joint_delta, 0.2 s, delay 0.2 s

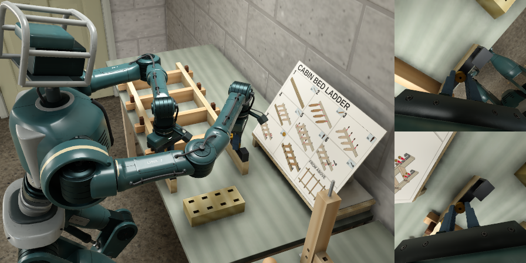R joints 85 4 -74 53 76 -99 85, 576 -25 78, 0 0 -100, -62 -79 0, 22. L joints 89 12 -85 112 91 -95 -146, 323 -24 78, 0 0 -100, -92 -40 0, 24. Torso joints 269. Base. Camera 66 -1011 964, 28 75 -60, 94 -35 0

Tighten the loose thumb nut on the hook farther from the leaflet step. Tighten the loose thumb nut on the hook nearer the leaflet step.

R500500500501500500501518 L500499500498499500499516 B500500500
